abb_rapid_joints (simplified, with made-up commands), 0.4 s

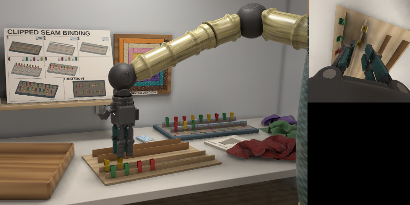R joints 105 -7 66 86 108 67 -4, 642 311 854, 1 -1 -100, 100 -1 1, 28. Torso joints 602. Base. Camera -306 699 1200, 87 -46 -19, -46 -89 2
MoveAbsJ [104.8,-6.7,66.0,85.5,107.7,66.7,-3.8], v10, fine, tool0;
g_MoveTo 28.1;
Set_torso [602.2];
Set_base [0.0,0.0,0.0];

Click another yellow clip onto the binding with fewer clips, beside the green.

MoveAbsJ [103.5,-7.0,65.2,85.1,107.1,65.9,-3.7], v50, fine, tool0;
